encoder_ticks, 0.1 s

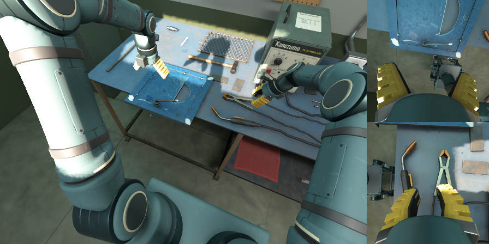R joints -8 62 -12 66 24 54 66, 687 -60 979, 0 48 -88, 98 17 9, 35. L joints 13 23 -4 98 -22 54 -5, 524 371 1104, 0 0 -100, 0 -100 0, 87. Torso joints 186. Camera 74 29 1570, 50 23 -83, 41 -91 0
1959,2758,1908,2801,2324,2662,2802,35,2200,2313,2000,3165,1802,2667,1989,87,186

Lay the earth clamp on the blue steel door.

1987,2806,1916,2772,2402,2605,2900,30,2200,2313,2000,3165,1802,2667,1989,87,186
